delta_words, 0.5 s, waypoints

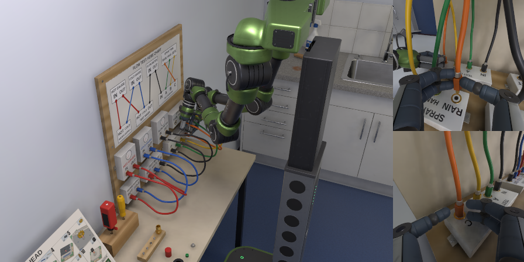R -48 1178 1803, -45 75 -48, -26 -63 -74, 25, tips 0 -22 130, 12 20 130, -12 20 130. L -55 1046 1682, -4 93 37, -45 31 -84, 7, tips 0 10 126, 12 -13 131, -12 -14 132. Base. Camera 2106, 0 54 84, 100 1 0

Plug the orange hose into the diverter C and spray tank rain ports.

R right 21 up 17 away 18 tipnear 2 tipleft 1 close 1t500501500i500500500m500500500 L right 2 down 6 away 4 tipaway 1 close 7t500489494i500513492m500513492 B500500500
